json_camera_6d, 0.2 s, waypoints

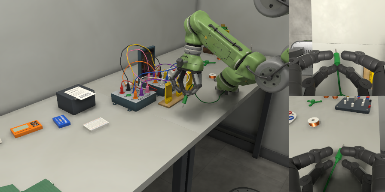R 401 -48 1325, 27 8 96, 95 14 -28, 11, tips 18 -14 131, 18 14 130, -18 17 147, -18 -16 146. L 150 -8 1017, -14 95 28, -77 -28 58, 12, tips 18 14 131, 18 -14 130, -18 -5 143, -18 8 145. Base. Camera 560, 0 -90 -43
{"right": {"position": [0.401, -0.048, 1.325], "rotation": [0.153, -0.988, 0.036, 0.950, 0.137, -0.279], "gripper": 0.011, "thumb": [0.018, -0.014, 0.131], "index": [0.018, 0.014, 0.130], "middle": [-0.018, 0.017, 0.147], "ring": [-0.018, -0.016, 0.146]}, "left": {"position": [0.150, -0.008, 1.017], "rotation": [-0.628, 0.137, -0.766, -0.766, -0.281, 0.578], "gripper": 0.012, "thumb": [0.018, 0.014, 0.131], "index": [0.018, -0.014, 0.130], "middle": [-0.018, -0.005, 0.143], "ring": [-0.018, 0.008, 0.145]}, "base": [0.000, 0.000, 0.000]}

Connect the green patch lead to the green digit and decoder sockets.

{"right": {"position": [0.402, -0.047, 1.326], "rotation": [0.154, -0.987, 0.039, 0.950, 0.137, -0.280], "gripper": 0.012, "thumb": [0.018, -0.014, 0.130], "index": [0.018, 0.014, 0.130], "middle": [-0.018, 0.018, 0.147], "ring": [-0.018, -0.008, 0.146]}, "left": {"position": [0.150, -0.009, 1.017], "rotation": [-0.628, 0.137, -0.766, -0.766, -0.281, 0.578], "gripper": 0.012, "thumb": [0.018, 0.014, 0.130], "index": [0.018, -0.014, 0.130], "middle": [-0.018, 0.001, 0.140], "ring": [-0.018, -0.005, 0.138]}, "base": [0.000, 0.000, 0.000]}
